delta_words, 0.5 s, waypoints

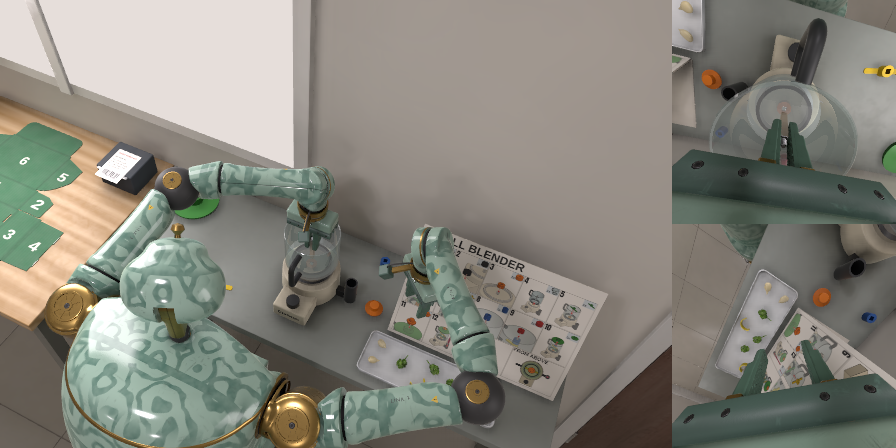R 236 1119 669, 0 100 0, -34 0 94, 48. L 1 1144 842, 1 100 0, -91 1 42, 10. Base. Camera 1318, 4 78 62, 100 -5 0

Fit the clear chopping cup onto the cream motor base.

R right 0 L left 1 down 15 tipaway 0 close 9 B500500500
